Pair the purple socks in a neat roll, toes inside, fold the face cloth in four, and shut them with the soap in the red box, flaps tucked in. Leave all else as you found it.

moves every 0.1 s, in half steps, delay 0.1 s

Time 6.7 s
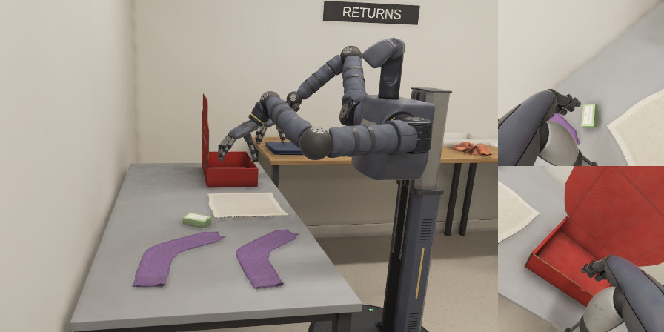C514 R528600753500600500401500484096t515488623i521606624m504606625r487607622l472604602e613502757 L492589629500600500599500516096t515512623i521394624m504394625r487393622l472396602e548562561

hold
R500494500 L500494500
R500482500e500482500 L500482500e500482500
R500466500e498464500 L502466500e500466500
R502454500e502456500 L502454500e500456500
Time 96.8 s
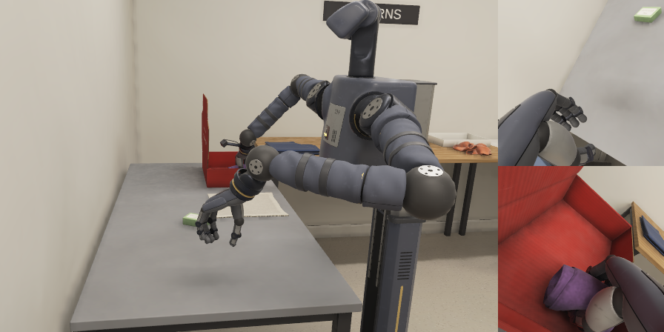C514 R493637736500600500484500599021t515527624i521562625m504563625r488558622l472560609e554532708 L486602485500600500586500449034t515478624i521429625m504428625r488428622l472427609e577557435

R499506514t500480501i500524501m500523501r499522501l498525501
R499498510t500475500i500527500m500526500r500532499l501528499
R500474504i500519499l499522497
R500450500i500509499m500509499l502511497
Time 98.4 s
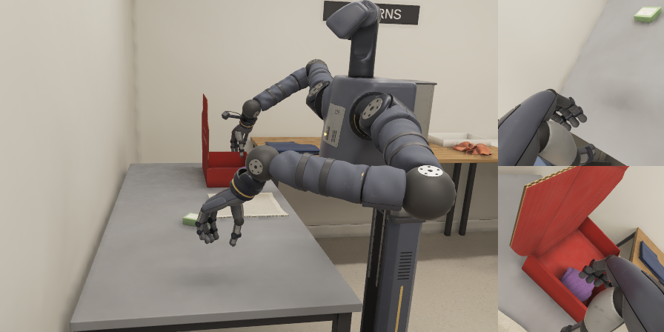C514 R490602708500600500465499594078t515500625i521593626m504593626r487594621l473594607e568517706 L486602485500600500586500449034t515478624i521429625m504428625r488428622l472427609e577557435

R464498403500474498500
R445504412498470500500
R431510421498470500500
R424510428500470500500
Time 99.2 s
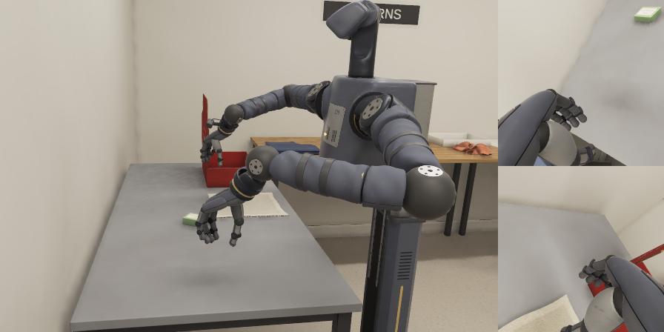C514 R464605668501600500426500568078t515500625i521593626m504593626r487594621l473594607e543542706 L486602485500600500586500449034t515478624i521429625m504428625r488428622l472427609e577557435

R482508453498464502500
R491508463500462502500
R495510464500464500500
R499510462500464500500
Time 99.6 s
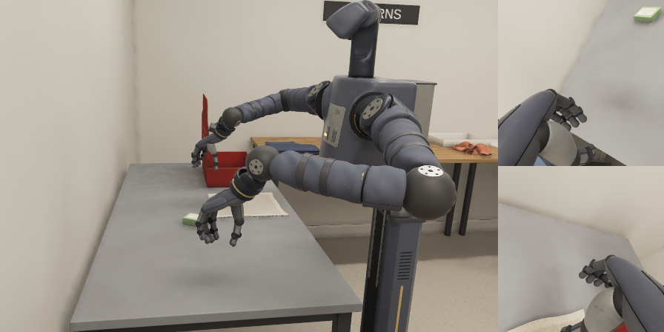C514 R460607659500600501411500545078t515500625i521593626m504593626r487594621l473594607e539546704 L486602485500600500586500449034t515478624i521429625m504428625r488428622l472427609e577557435

R501510462498464500500
R501510464498464500500
R501510464500464500500
R501510462500464500500
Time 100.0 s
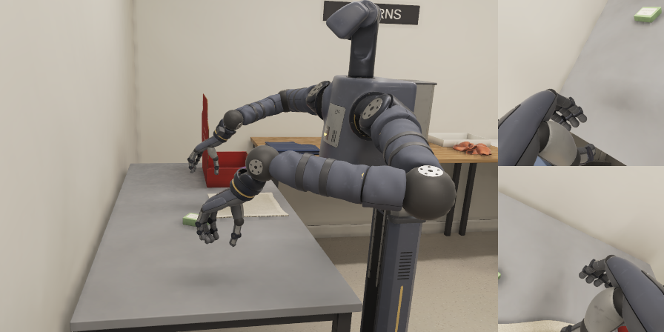C514 R460609650500600500402500518078t515500625i521593626m504593626r487594621l473594607e539547704 L486602485500600500586500449034t515478624i521429625m504428625r488428622l472427609e577557435

R499508462498464500500
R499508462498464500500e492500497
R501510462500462500500
R499510462500462502500
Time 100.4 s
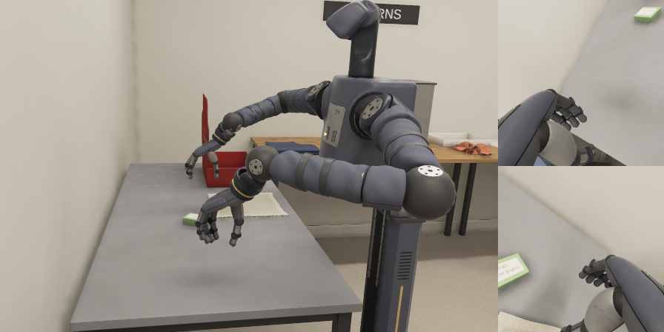C514 R460611642500600500401500490078t515500625i521593626m504593626r487594621l473594607e538548704 L486602485500600500586500449034t515478624i521429625m504428625r488428622l472427609e577557435

R499510462500464500500
R501510462500464500500
R501508462498464500500
R501510462498464500500
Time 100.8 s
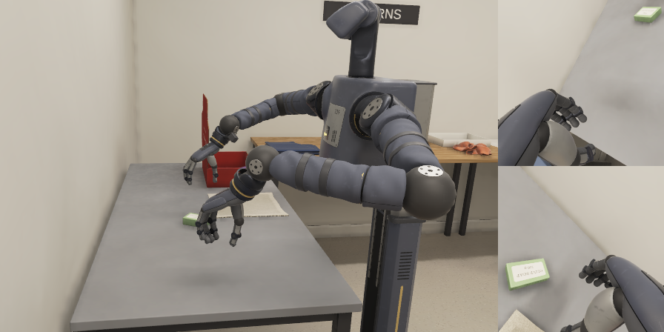C514 R460613633500600500407500462078t515500625i521593626m504593626r487594621l473594607e535551702 L486602485500600500586500449034t515478624i521429625m504428625r488428622l472427609e577557435

R499510462500464500500
R499508462500464500500
R499508462500464500500
R501510462500462500500
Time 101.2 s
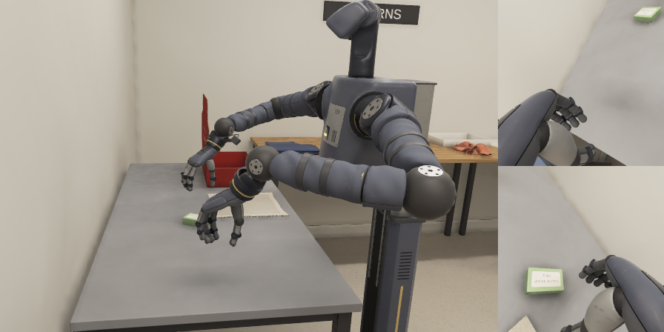C514 R460615624500600500421500438078t515500625i521593626m504593626r487594621l473594607e531554700 L486602485500600500586500449034t515478624i521429625m504428625r488428622l472427609e577557435

R501510462500462500500
R499510462500464500500
R501510462500464500500
R501510462500464500500
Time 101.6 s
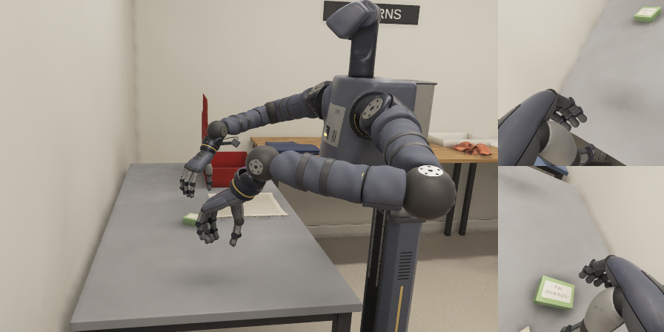C514 R460618616500600500442500418078t515500625i521593626m504593626r487594621l473594607e525558696 L486602485500600500586500449034t515478624i521429625m504428625r488428622l472427609e577557435

R499508464500464500500
R499508466500466500500
R500506478498478500500
hold
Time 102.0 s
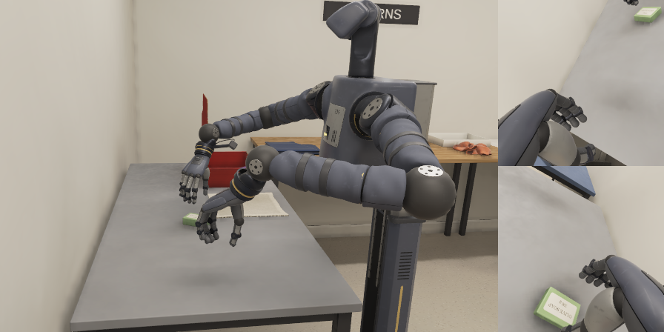C514 R460620608500600500465500406078t515500625i521593626m504593626r487594621l473594607e519563690 L486602484500600500586500449034t515478624i521429625m504428625r488428622l472427609e577557435

hold
hold
hold
R500536500e498506496
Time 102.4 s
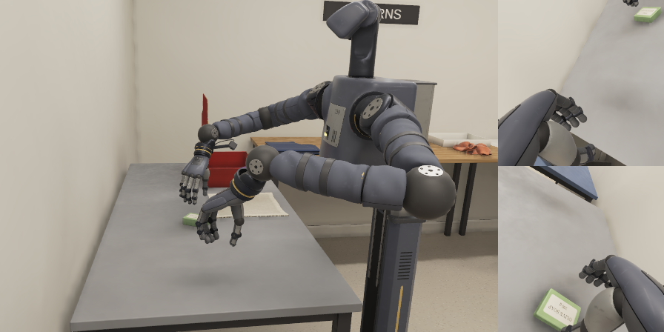C514 R460620608500600499466500406078t515500625i521593626m504593626r487594621l473594607e518563690 L486602485500600500586500449034t515478624i521429625m504428625r488428622l472427609e577557435

R500570500502498500500
R500570500
R500558500
R500550500
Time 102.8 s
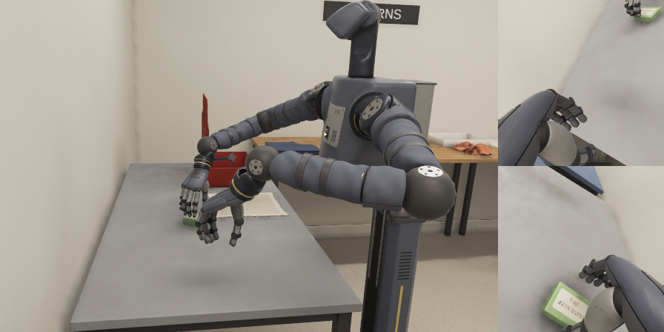C514 R460632608501600500467500406078t515500625i521593626m504593626r487594621l473594607e518567688 L486602485500600500586500449034t515478624i521429625m504428625r488428622l472427609e577557435

R500544500
R500528500
hold
hold
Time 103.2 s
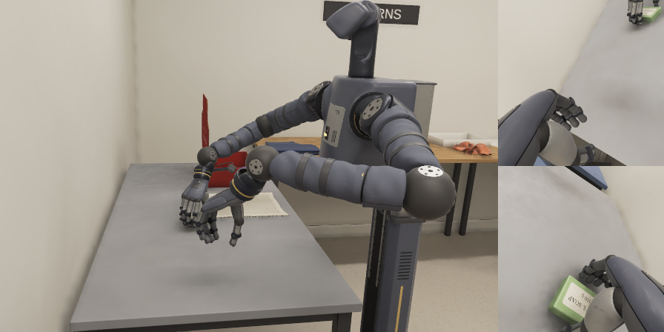C514 R460640608501600500467501406078t515500625i521593626m504593626r487594621l473594607e518571686 L486602485500600500586500449034t515478624i521429625m504428625r488428622l472427609e577557435

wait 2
Rt500503500i500497500m500496500r500495500l500496502
Rt500504500i500496500m500495500l500495502
Rt500504500i500496500r500495500
Rt500504500i500496500m500495500r500495500l500494501
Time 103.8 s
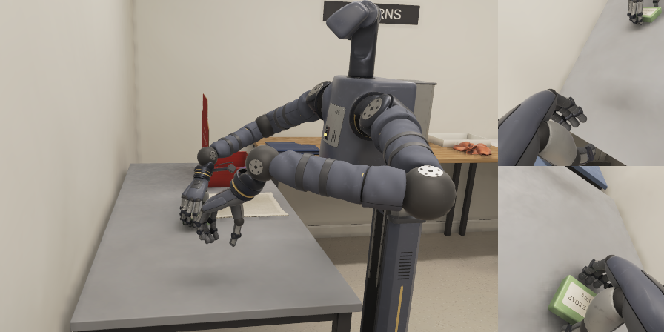C514 R460640608500600500467500406072t515503625i521590626m504589626r488590621l473590609e518570686 L486602485500600500586500449034t515478624i521429625m504428625r488428622l472427609e577557435

Rt500504500i500496500m500495500r500495500l500496500
Rt500504500i500496500m500495500r500495500l500497500
Rt500504500i500496500m500495500r500495500l500497500
Rt500504500i500496500m500495500r500495500l500496500
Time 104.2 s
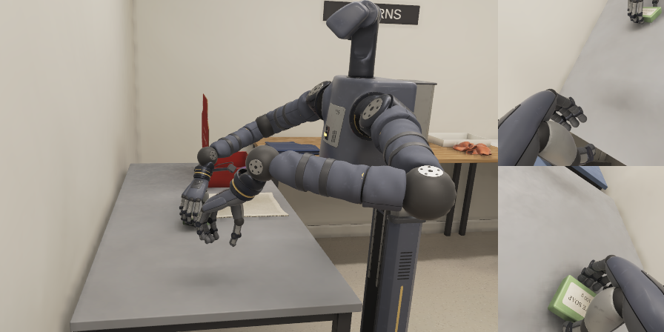C514 R460640608500600500467500406062t515507625i521585626m504584626r488584621l473585609e518570686 L486602485500600500586500449034t515478624i521429625m504428625r488428622l472427609e577557435

Rt500504500i500496500m500495500r500495500l500496500
Rt500499500i500495500m500494500r500495500l500497500
Ri500495500m500494500r500495500l500496500
Ri500495500m500499500r500495500
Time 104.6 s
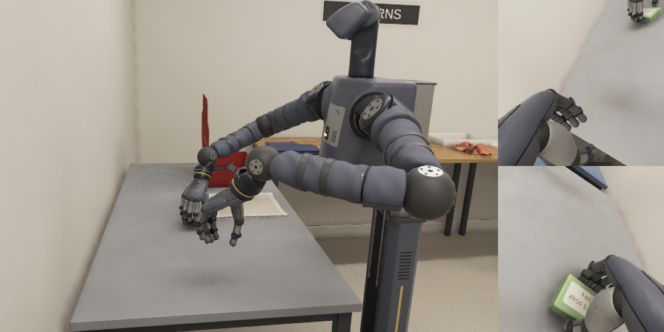C514 R460640608500600500467500406054t515509625i521580626m504578626r488578621l473580610e518570686 L486602485500600500586500449034t515478624i521429625m504428625r488428622l472427609e577557435

Ri500495500r500495500l500497500
Ri500494500r500495500l500496500
Ri500497500r500501500
Rt500508500i500498499m500497499r500499500l500496500
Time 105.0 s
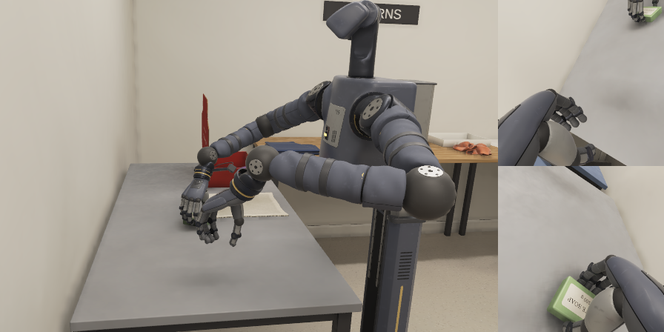C514 R460640608500600500467500406054t515506624i521574626m504577626r488573622l473575609e518570686 L486602485500600500586500449034t515478624i521429625m504428625r488428622l472427609e577557435

Rt500516499i500496499m500495499
Rt501521498i500492498m500494498r500498500
R500498500t501518498i500491498m500496499r500497499
R500490500t500519498i500488498m500494499l500497500
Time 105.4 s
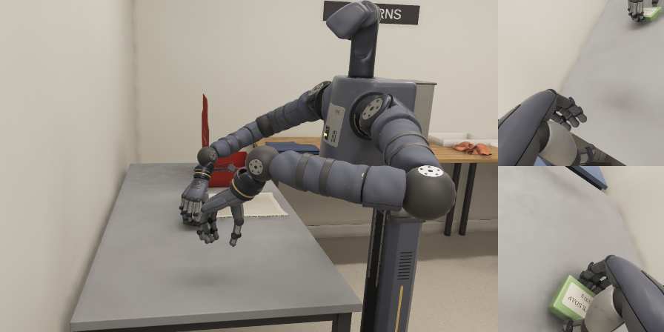C514 R460640608500600500467501406050t516510624i521575625m504575625r487574622l473572610e518570686 L486602485500600500586500449034t515478624i521429625m504428625r488428622l472427609e577557435

R500476500
R500444500
R502414498
R505406488500504500500
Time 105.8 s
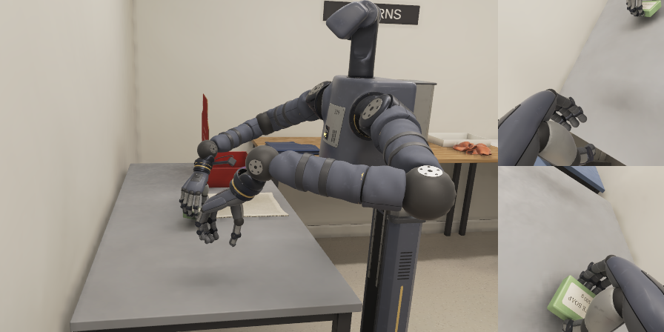C514 R460634608500600500467500406050t516510624i521575625m503574625r487573621l473570610e518568687 L486602485500600500586500449034t515478624i521429625m504428625r488428622l472427609e577557435

R512416473500510500500
R517440459500522500500
R520462448500532500500e485494491
R525474440500534500500
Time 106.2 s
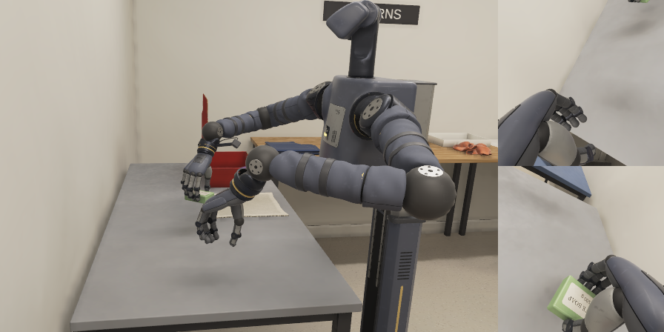C514 R462616601500600500456500410050t516510624i521575625m503574625r487573621l473570610e517563689 L486602485500600500586500449034t515478624i521429625m504428625r488428622l472427609e577557435

R527476434500534500500
R528480431500536500500
R527478432498536500500
R527478434498536500500
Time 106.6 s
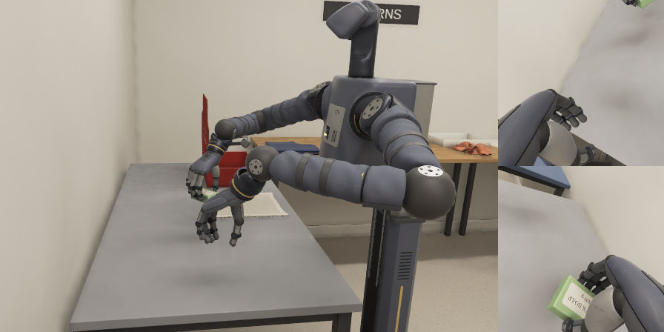C514 R468611586500600501434500425050t516510624i521575625m503574625r487573621l473570610e511566682 L486602485500600500586500449034t515478624i521429625m504428625r488428622l472427609e577557435

R527478434500536500500
R529478433500536500500
R527478438500534500500
R515486463500522500500
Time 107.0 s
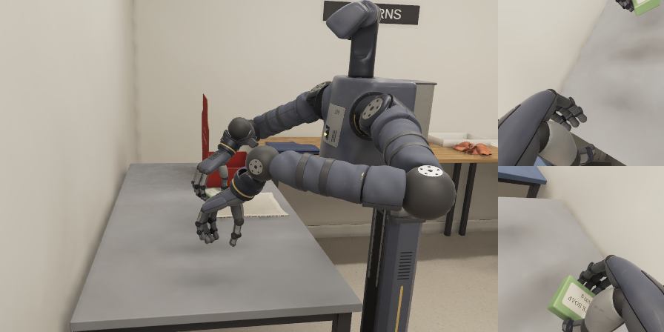C514 R474606572500600500416500446050t516510624i521575625m503574625r487573621l473570610e502574667 L486602485500600500586500449034t515478624i521429625m504428625r488428622l472427609e577557435

Rt498519498m501494499
R500500502
hold
hold
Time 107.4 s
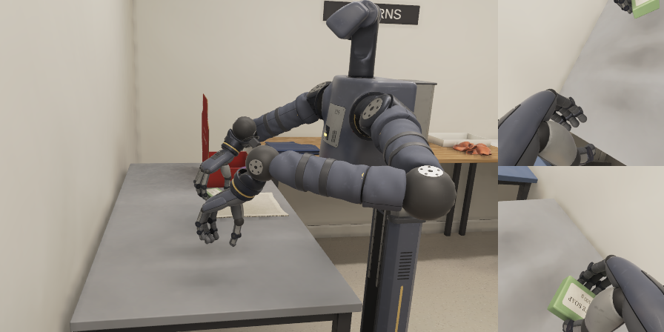C514 R475605569500600500413500452050t515509624i521574625m504574625r487574621l473570610e499576660 L486602485500600500586500449034t515478624i521429625m504428625r488428622l472427609e577557435

hold
B500500502
B500500507
B500500515
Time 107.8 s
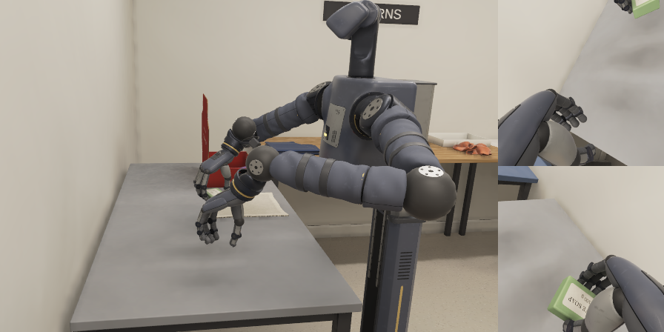C514 R475605568500600500413500451050t515509624i521574625m504574626r487574621l473570610e499576660 L487602484500600500586500449034t515478624i521429625m504428625r488428622l472427609e577557435

B500500523
R502498496 L502500498 B500500531
Rt500520498 B500500538
L502500498 B500500545
